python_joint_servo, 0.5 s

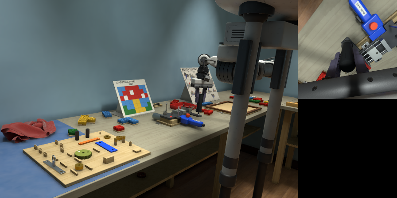R joints 103 91 -86 132 -87 93 -125, 524 -211 131, -1 0 -100, 44 90 0, 28. Torso joints 611. Base. Camera -254 925 397, 71 -68 -20, -68 -73 7
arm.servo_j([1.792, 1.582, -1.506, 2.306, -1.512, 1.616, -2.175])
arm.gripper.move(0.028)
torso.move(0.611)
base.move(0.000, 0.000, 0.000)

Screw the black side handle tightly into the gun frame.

arm.servo_j([1.792, 1.563, -1.552, 2.307, -1.556, 1.594, -2.175])
arm.gripper.move(0.000)
